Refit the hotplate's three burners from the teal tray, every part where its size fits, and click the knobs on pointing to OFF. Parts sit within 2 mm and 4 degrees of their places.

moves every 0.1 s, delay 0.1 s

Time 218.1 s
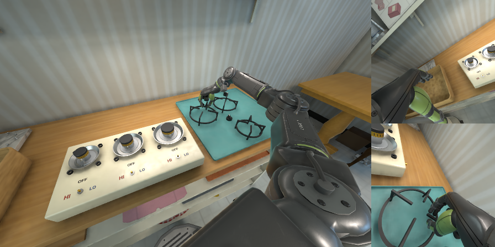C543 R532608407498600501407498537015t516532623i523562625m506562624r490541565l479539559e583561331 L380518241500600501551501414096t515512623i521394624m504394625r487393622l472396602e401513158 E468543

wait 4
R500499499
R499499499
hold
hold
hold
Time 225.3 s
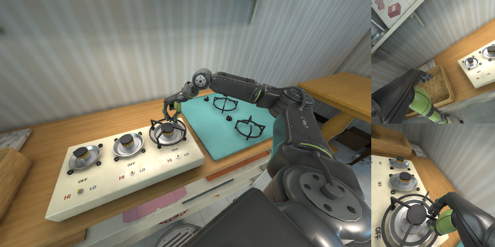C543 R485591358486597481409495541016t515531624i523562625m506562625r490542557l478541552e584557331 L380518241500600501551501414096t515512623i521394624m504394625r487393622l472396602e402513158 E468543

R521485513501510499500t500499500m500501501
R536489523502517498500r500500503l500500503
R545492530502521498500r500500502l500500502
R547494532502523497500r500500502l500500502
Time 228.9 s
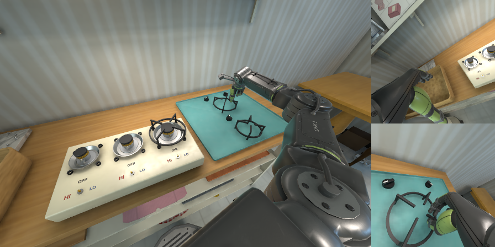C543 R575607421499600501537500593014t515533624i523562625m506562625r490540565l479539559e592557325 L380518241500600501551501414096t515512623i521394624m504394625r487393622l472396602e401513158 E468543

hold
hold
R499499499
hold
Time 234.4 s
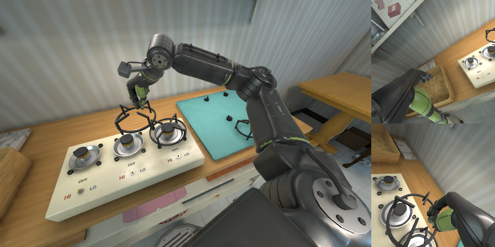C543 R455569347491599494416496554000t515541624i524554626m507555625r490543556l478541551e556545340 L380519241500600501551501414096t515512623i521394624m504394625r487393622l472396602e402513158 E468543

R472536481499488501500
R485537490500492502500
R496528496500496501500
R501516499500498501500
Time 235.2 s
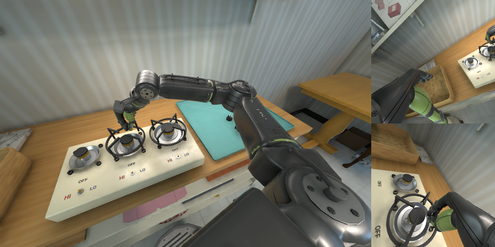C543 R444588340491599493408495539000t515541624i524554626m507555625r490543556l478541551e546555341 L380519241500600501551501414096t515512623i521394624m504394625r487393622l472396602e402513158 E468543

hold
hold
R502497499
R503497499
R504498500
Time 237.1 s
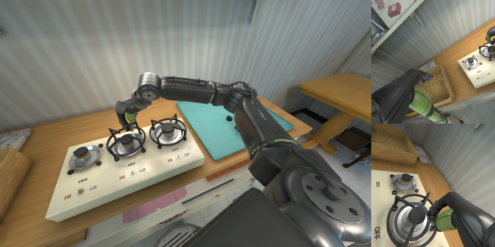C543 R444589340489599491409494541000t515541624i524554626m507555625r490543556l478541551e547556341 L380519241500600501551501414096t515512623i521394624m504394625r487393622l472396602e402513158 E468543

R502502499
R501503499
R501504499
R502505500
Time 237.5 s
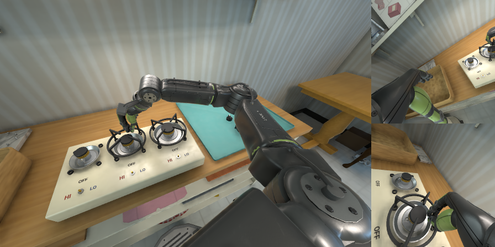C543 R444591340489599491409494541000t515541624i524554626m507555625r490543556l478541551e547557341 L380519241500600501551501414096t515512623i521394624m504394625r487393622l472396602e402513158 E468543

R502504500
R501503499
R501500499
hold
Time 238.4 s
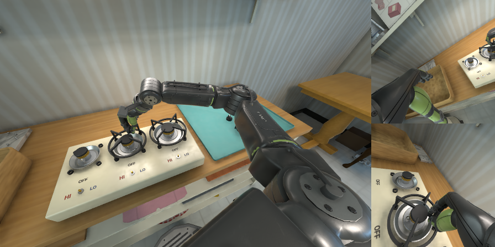C543 R444593340489599491409493541000t513540624i521555626m503555625r490543556l478541551e548559341 L380519241500600501551501414096t515512623i521394624m504394625r487393622l472396602e402513158 E468543

R501498500t501490499i501510499m501510499r500499502l500499501
R501496499t501487499i500512499m501513500r500496503l501498505
R503489500501500500500t501491500i501507500m500506501r500499505l500499504e501492500
R508482501t500497501m500501501r500499504l500499503e505487501
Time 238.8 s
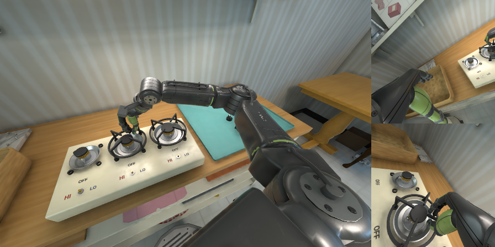C543 R444592340489599491409494541018t515531624i523564625m506565624r490542557l478540552e547558341 L380519241500600501551501414096t515512623i521394624m504394625r487393622l472396602e402513158 E468543

R526480507i500499500r500501505l500499505
R546484512500500499500r500499505l501499504
R557485515501500499500t500501500r500499504l501500504
R562492515501500498500r500500502
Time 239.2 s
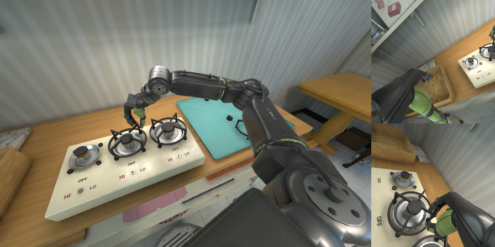C543 R455584343489599492409494541023t515527625i524566625m506566625r490541563l478539558e558554340 L380518241500600501551501414096t515512623i521394624m504394625r487393622l472396602e403513159 E468543

R563495516501499498500r500500501
R561496516e553498478
R562497516500499498500
R562498516
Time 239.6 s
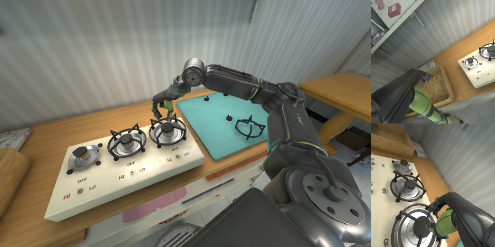C543 R481582350491599494409494541023t515528625i523566625m506566625r490540566l479539560e581554333 L380518241500600501551501414096t515512623i521394624m504394625r487393622l472396602e402513158 E468543

R561499515501500498500
R561498516
R561499516501499498500
R561500516
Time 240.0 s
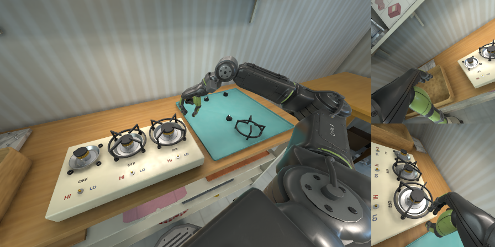C543 R508582357493600495409496540023t515528625i523566625m506566625r490540566l479539560e600554319 L380518241500600501551501414096t515512623i521394624m504394625r487393622l472396602e401513158 E468543

R560501516501499498500
R560503516
R560505516501500498500
R560507517
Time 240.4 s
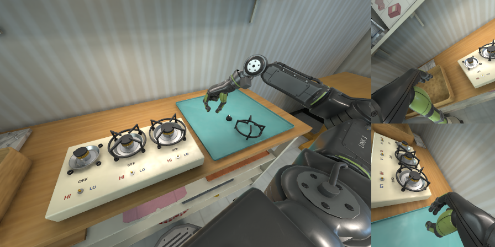C543 R535583364496600497408497539023t515528625i523566625m506566625r490540566l479539560e611553306 L380518241500600501551501414096t515512623i521394624m504394625r487393622l472396602e401513158 E468543

R560509516501499498500
R560512516e508501487
R559515516501499498500e505503492
R557517516
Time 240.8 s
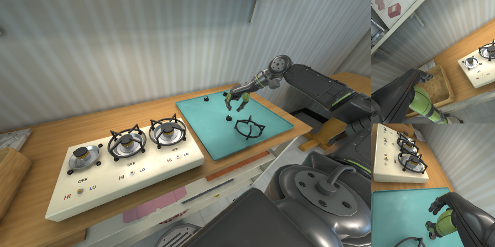C543 R562587371497600498408498539023t515528625i523566625m506566625r490540566l479539560e615552298 L380518241500600501551501414096t515512623i521394624m504394625r487393622l472396602e401513158 E468543

R547517513501500498500
R538517510501500498500
R524514507
R511510504
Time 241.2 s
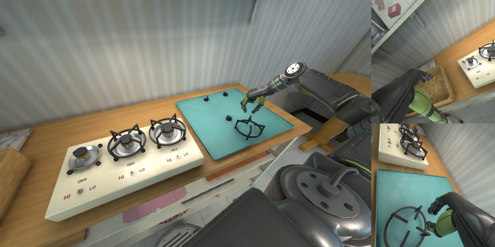C543 R584595376499600499408499539023t515528625i523566625m506566625r490540566l479539560e615552297 L380518241500600501551501414096t515512623i521394624m504394625r487393622l472396602e401513158 E468543

R503505501501500499500
hold
hold
hold
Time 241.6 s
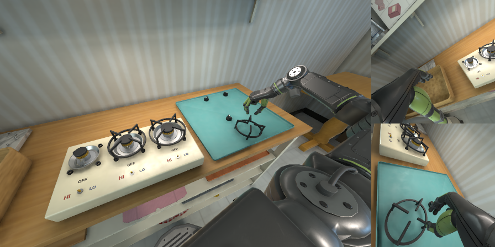C543 R587598377500600500408500538023t515528625i523566625m506566625r490540566l479539560e615552297 L380518241500600501551501414096t515512623i521394624m504394625r487393622l472396602e401513158 E468543

hold
hold
R497499501
R496499501
hold
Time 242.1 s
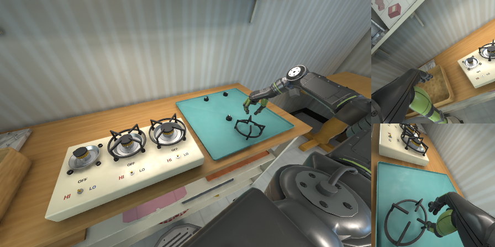C543 R587598378500600500408500539023t515528625i523566625m506566625r490540566l479539560e615552297 L380518241500600501551501414096t515512623i521394624m504394625r487393622l472396602e401513158 E468543

hold
R500501499t500502500i500499500m500499500
R502508495500499501500t500504499m500498499
R504515491500498501500t501511497i500495499m500495498r500500498l500500498
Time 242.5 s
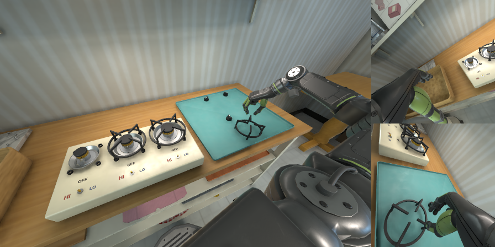C543 R587598377500600500408499538021t515529625i523565625m506565625r490540566l479539560e615552297 L380518241500600501551501414096t515512623i521394624m504394625r487393622l472396602e401513158 E468543

R503517492t500501500i500499500m500499500r500500501l500499500
R500516496500499500500t500497501r500500501l500500501
R499512499m500502501l500500501
R499508500
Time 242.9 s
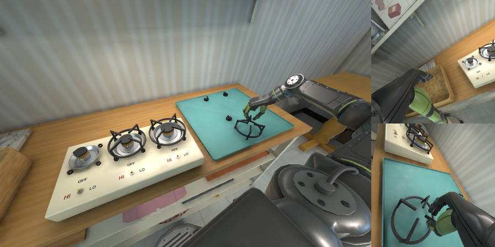C543 R588606375499600500407499536017t515531624i523563625m506563625r490540566l479539560e616552295 L380518241500600501551501414096t515512623i521394624m504394625r487393622l472396602e401513158 E468543

R499505500t500499500
R499503500
R499501500
hold
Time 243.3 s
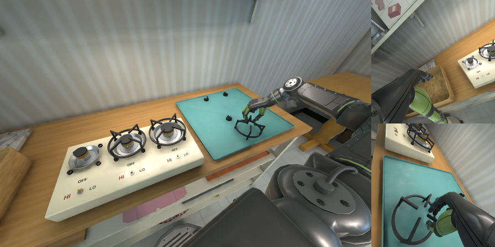C543 R588608375499600500407499536019t515529624i523564625m506564625r490540566l478539560e616552295 L380518241500600501551501414096t515512623i521394624m504394625r487393622l472396602e401513158 E468543

hold
Rt500505500i500495500m500495500
hold
Rt500505500i500495500m500495500
Rt500505500i500495500m500495500
Rt500504500i500495500m500495500
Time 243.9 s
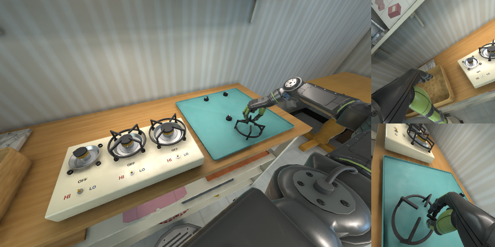C543 R588608375499600500407499536010t515534624i523559625m506559625r490540566l478539560e616552295 L380518241500600501551501414096t515512623i521394624m504394625r487393622l472396602e401513158 E468543

Rt500505500i500495500m500495500
Rt500499500i500494500m500495500
Rt501511496i499495498m500495497r500500499
Rt504533483i496485492m499485491r500500497l501500498
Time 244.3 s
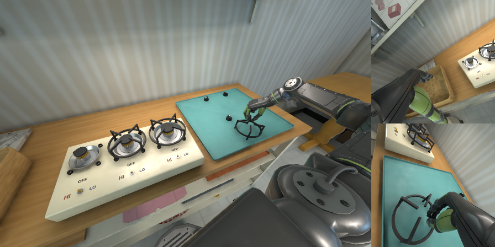C543 R588608375499600500407499536004t515536625i524555626m506555626r490540566l478539560e616552295 L380518241500600501551501414096t515512623i521394624m504394625r487393622l472396602e401513158 E468543

R500500500t508550466i494477486m498478484l501500497
Rt510552460i494473483m496475482r500500497
Rr500500497l501500497
Rt510551461i494473484r500500497
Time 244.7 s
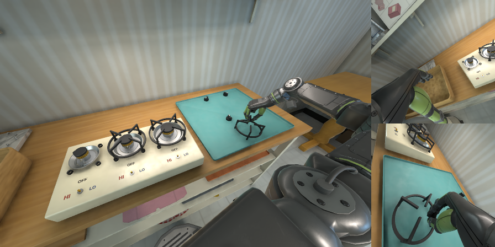C543 R588608375499600500407499536000t515539623i523553625m507553624r490540563l479539557e616552295 L380518241500600501551501414096t515512623i521394624m504394625r487393622l472396602e401513158 E468543

Rm497474482r500500497l501500498
Rr500500497l500500498
R498494500
R496486499r500501497l500500498
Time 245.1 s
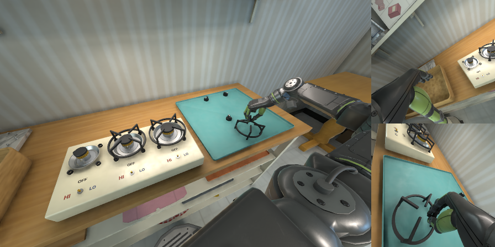C543 R588608375499600500407499536000t515539623i523553625m506553624r491540560l480539555e616552295 L380518241500600501551501414096t515512623i521394624m504394625r487393622l472396602e401513158 E468543

R489473497
R476460494
R464453490500500501500r499501499l500501499
R456453487
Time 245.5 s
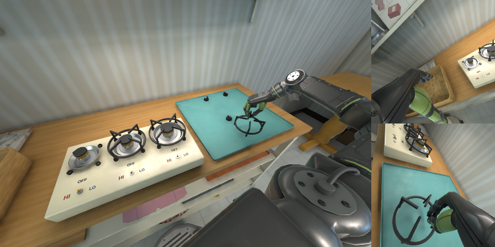C543 R583598373499600501407499536000t516539623i523553625m506553624r491541557l479539553e617551294 L380518241500600501551501414096t515512623i521394624m504394625r487393622l472396602e401513158 E468543

R451457486
R447462486499500500500t509550462r500501499l500501499
R444467485
R442472484499501501500
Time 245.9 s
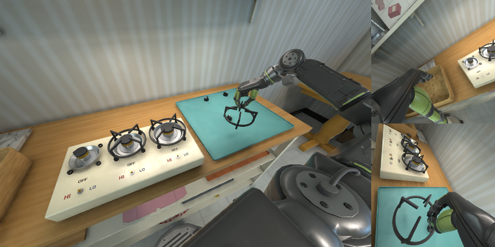C543 R562580368498600501407498536000t516539623i523553625m506553624r490541557l479540552e616551296 L380518241500600501551501414096t515512623i521394624m504394625r487393622l472396602e401513158 E468543

R441477484
R440480483
R439484483499500501500
R437487482e474499533 Le500500500
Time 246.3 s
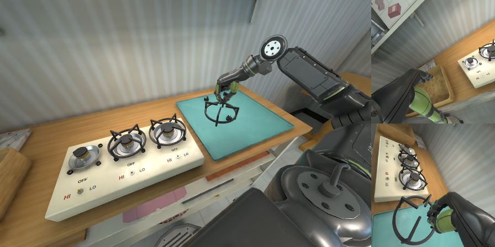C543 R537569360498600500407498537000t515539623i523553625m506553624r490542556l478541551e610552306 L380518241500600501551501414096t515512623i521394624m504394625r487393622l472396602e401513158 E468543

R438490483499501501500
R438492482499501501500
R438496482
R438497482
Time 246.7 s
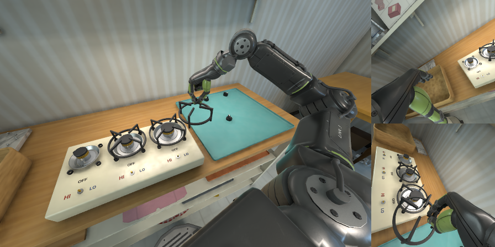C543 R509565353497600499407498537000t515539623i523553625m506553624r490542556l478541551e597551322 L380518241500600501551501414096t515512623i521394624m504394625r487393622l472396602e402513158 E468543

R437498482499500502500e453493528
R438498482e451491524
R438498482500501501500e447491521
R437499481500501501500
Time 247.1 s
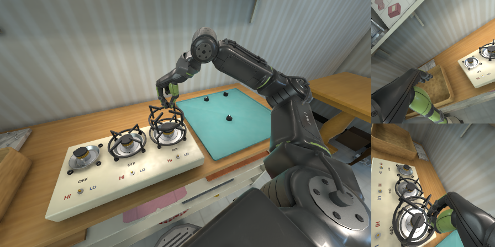C543 R482565345496600498407497537000t515539623i523553625m506553624r490542556l478541551e576549335 L380518241500600501551501414096t515512623i521394624m504394625r487393622l472396602e402513158 E468543

R438499481
R439499482
R440499483499500502500
R440500483e444494497
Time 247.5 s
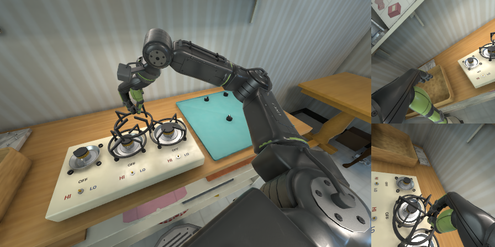C543 R454565337496600497408497538000t515539623i523553625m506553624r490542556l478541551e550545341 L380519241500600501551501414096t515512623i521394624m504394625r487393622l472396602e402513158 E468543

R439504482500501502500e443493492
R440508483e445497488
R443515484e447504485
R447524485e452510483
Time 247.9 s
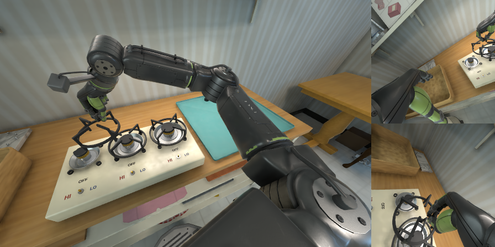C543 R427567329494600496408496539000t515539623i523553625m506553624r490542556l478541551e524543338 L380519241500600501551501414096t515512623i521394624m504394625r487393622l472396602e402513158 E468543

R458532488499500502500e464515486
R474537493e480519492
R488533498
R498522500
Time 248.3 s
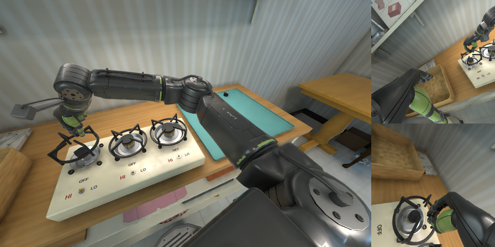C543 R408581324493600496408496539000t515539623i523553625m506553624r490542556l478541551e508549332 L381519241500600501551501414096t515512623i521394624m504394625r487393622l472396602e403513158 E468543

R501511501
R502503500t508550463i493472483r499501500l500501500
hold
hold
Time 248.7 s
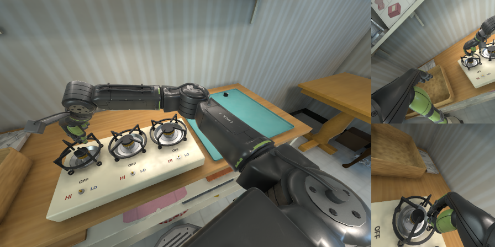C543 R406588324493600496408495539000t515539623i523553625m506553624r490542556l478541551e507553332 L381519241500600501551501414096t515512623i521394624m504394625r487393622l472396602e402514158 E468543

hold
hold
hold
R504498500
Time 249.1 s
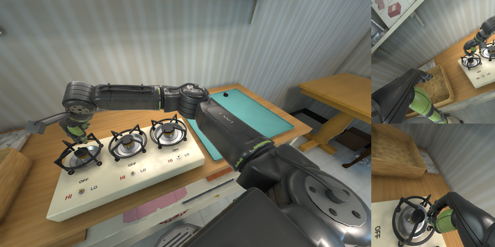C543 R406589324493600496408495539000t515539623i524553625m506553624r489543556l478542551e508553332 L381519241500600501551501414096t515512623i521394624m504394625r487393622l472396602e402514158 E468543

hold
R503498500
hold
hold
hold
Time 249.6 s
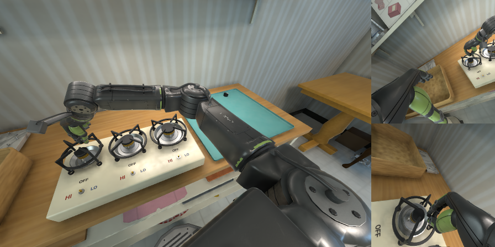C543 R407589324493600496408495539000t515539623i524553625m506553624r489543556l478542551e508553332 L381519241500600501551501414096t515512623i521394624m504394625r487393622l472396602e402514158 E468543

hold
hold
hold
hold
hold
R501498499
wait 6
R501501500499500501500
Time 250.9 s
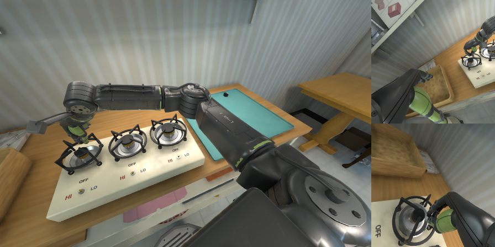C543 R407589324493600496408495539000t515539623i524553625m506553624r489543556l478542551e508553332 L381519241500600501551501414096t515512623i521394624m504394625r487393622l472396602e402514158 E468543

R501504501498500502500
R501505501
R501503500
R501504499
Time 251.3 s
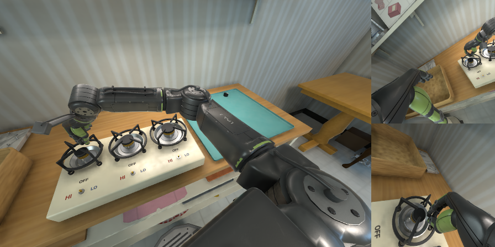C543 R407591324491599494408494539000t515539623i524553625m506553624r489543556l478542551e509555332 L381519241500600501551501414096t515512623i521394624m504394625r487393622l472396602e402514158 E468543

R502505499
R502504499
R502502500
hold
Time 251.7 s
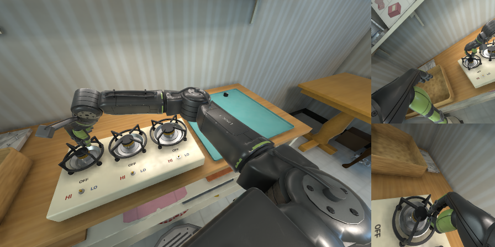C543 R407593324491599494408494539000t515539623i524553625m506553624r489543556l478542551e509556333 L381519241500600501551501414096t515512623i521394624m504394625r487393622l472396602e402514158 E468543

hold
R501499500t504529486i496485493m499486493
Rt500499500i500499500m500499500
R501498500t500498500i501502500m501502500
R502498500t501496500i501504500m503504500
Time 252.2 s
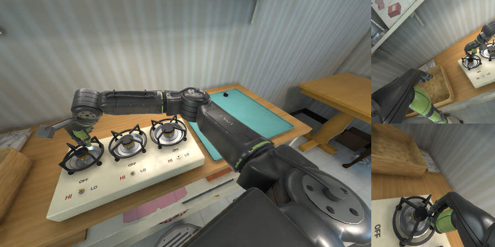C543 R406593324491599494408494539000t514538624i522554625m502553625r489543556l478542551e509557333 L381519241500600501551501414096t515512623i521394624m504394625r487393622l472396602e402514158 E468543

R502497499t500491500i501510500m501510500r500499502l500499501
R502496499t500488500i500515499m501514500r500499504l501498505
R505490501t500491500i500510500m501510500l500499503
R511485504t500496500r500499506l501499505
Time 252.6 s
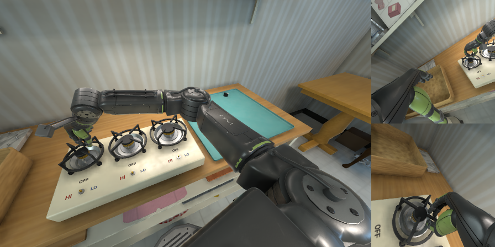C543 R407593324491599494408494539019t515530624i524563625m506563625r490542558l478541553e509556333 L380519241500600501551501414096t515512623i521394624m504394625r487393622l472396602e402514158 E468543

R527482511500498499500l501499504
R544481519500497499500r500499504e539491516
R555482524501496499500r500499503l501499502
R560486524500495499500r500500502
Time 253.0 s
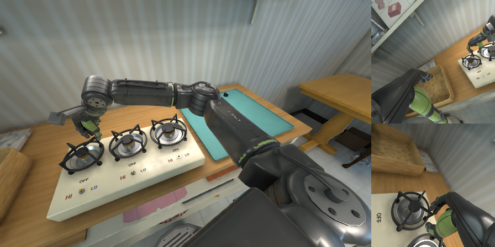C543 R418585329492600494407495537028t515525624i524568625m507568625r490541564l479539558e519553337 L381519241500600501551501414096t515512623i521394624m504394625r487393622l472396602e403514158 E468543

R561488525500495499500l500500501
R560491525500495499500r500500501
R560493525500495498500e556500501
R560495525500495498500
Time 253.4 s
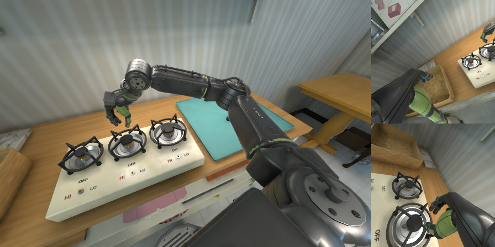C543 R443580340493600495405495530028t515525624i524568625m507568625r490541566l478539559e543553341 L380519241500600501551501414096t515512623i521394624m504394625r487393622l472396602e402514158 E468543

R561495525501495499500
R561497525500496499500
R561498525500496499500
R560498525500495499500
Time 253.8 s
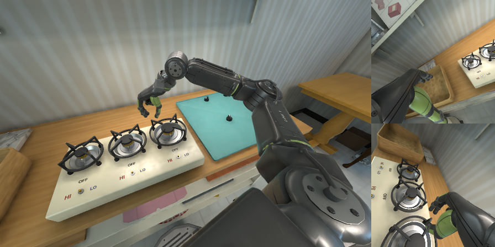C543 R469579351495600496403496523028t515525624i524568625m507568625r490540566l478539560e567555338 L380519241500600501551501414096t515512623i521394624m504394625r487393622l472396602e402514158 E468543

R560499526501495499500e541499483
R560501526501495499500
R560502525501495499500
R559504525500495499500
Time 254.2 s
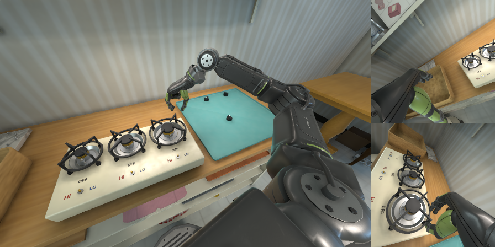C543 R495578362496600497401497516028t515525624i524568625m507568625r490540566l478539560e585555330 L380518241500600501551501414096t515512623i521394624m504394625r487393622l472396602e402513158 E468543

R559507525500496498500
R558510525501496498500
R558514525501495499500
R557516524501495499500
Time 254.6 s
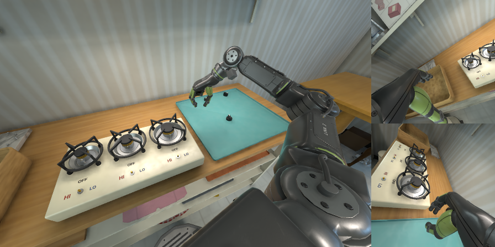C543 R522582373498600497401498510028t515525624i524568625m507568625r490540566l478539560e595556323 L380518241500600501551501414096t515512623i521394624m504394625r487393622l472396602e402513158 E468543

R556520524501495499500
R554523523501496499500
R552527522501496499500e500501501
R549529521501495499500e494502505
